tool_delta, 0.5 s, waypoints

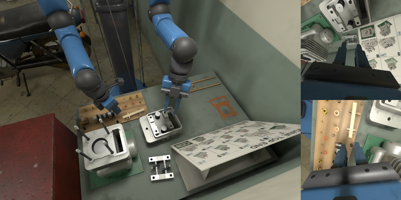R -153 604 342, 23 97 7, 68 -11 -72, 24. L 81 508 291, -10 91 -41, 97 0 -24, 26. Base. Camera 714, 0 84 54, 100 -1 0

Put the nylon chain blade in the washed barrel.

R507501573503508539500 L500500500 B500500500
